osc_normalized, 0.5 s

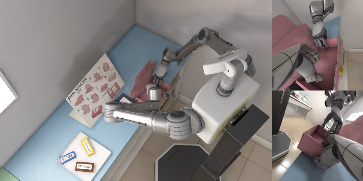R 548 -160 802, -6 21 -98, -29 93 22, 3, tips 17 40 133, 25 59 135, 6 59 135, -12 58 131. L 489 -27 858, 0 -1 -100, -82 57 -1, 48, tips 13 -19 134, 25 -83 135, 7 -84 135, -12 -84 131. Base. Camera -158 733 2527, 38 -36 -85, -68 -74 1

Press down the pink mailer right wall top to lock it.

[0.135, 0.020, 0.001, -0.030, 0.002, -0.011, 1.00, 0.000, -0.001, -0.006, 0.000, 0.000, 0.000, 0.000, 0.000, 0.000, -0.002, 0.007, 0.005, -0.053, -0.133, 0.211, -0.080, -0.044, 0.540, 0.06, 0.000, 0.000, 0.000, 0.000, 0.000, 0.000, 0.000, 0.000, 0.000, 0.000, 0.000, 0.000, 0.000, 0.000, 0.000]
